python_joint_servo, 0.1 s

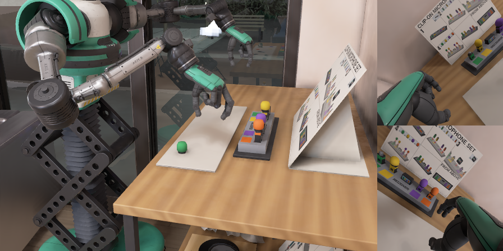R joints 44 49 -33 119 41 -88 43, 511 -208 979, 1 1 -100, 100 1 1, 55, tips 15 12 124, 24 82 125, 6 82 125, -10 41 64, -22 40 58. L joints 97 73 -86 116 -109 64 -143, 514 256 1026, 0 0 -100, -98 17 0, 28, tips 15 -17 124, 15 -77 125, 7 -43 74, -10 -40 66, -22 -39 60. Torso joints 269. Base. Camera 742 -1196 1312, -27 90 -34, 96 28 -1
right.servo_j([0.767, 0.863, -0.574, 2.075, 0.709, -1.529, 0.743])
right.gripper.move(0.055)
right.move_thumb(0.015, 0.012, 0.124)
right.move_index(0.024, 0.082, 0.125)
right.move_middle(0.006, 0.082, 0.125)
right.move_ring(-0.010, 0.041, 0.064)
right.move_little(-0.022, 0.040, 0.058)
left.servo_j([1.685, 1.267, -1.494, 2.017, -1.902, 1.113, -2.490])
left.gripper.move(0.028)
left.move_thumb(0.015, -0.017, 0.124)
left.move_index(0.015, -0.077, 0.125)
left.move_middle(0.007, -0.043, 0.074)
left.move_ring(-0.010, -0.040, 0.066)
left.move_little(-0.022, -0.039, 0.060)
torso.move(0.269)
base.move(0.000, 0.000, 0.000)

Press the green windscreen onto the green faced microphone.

right.servo_j([0.599, 1.006, -0.496, 2.225, 0.741, -1.471, 0.802])
right.move_thumb(0.015, 0.011, 0.124)
right.move_ring(-0.010, 0.041, 0.066)
right.move_little(-0.022, 0.040, 0.059)
left.servo_j([1.685, 1.267, -1.494, 2.018, -1.903, 1.114, -2.489])
left.move_little(-0.021, -0.039, 0.059)
